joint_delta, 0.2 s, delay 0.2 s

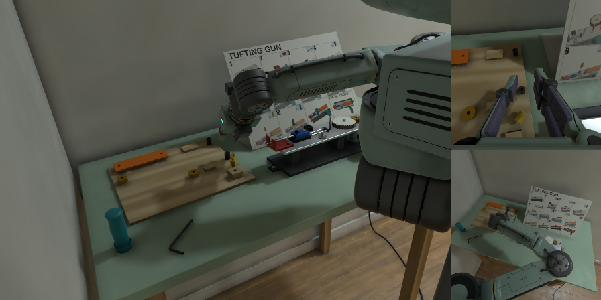R joints 72 100 -86 137 52 -81 -92, 727 -68 88, 71 -22 -67, -29 -96 0, 28. Torso joints 593. Base. Camera 58 382 457, 75 -48 -46, -58 -81 -9

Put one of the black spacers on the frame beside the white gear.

R478482455502443496530500 B500500500
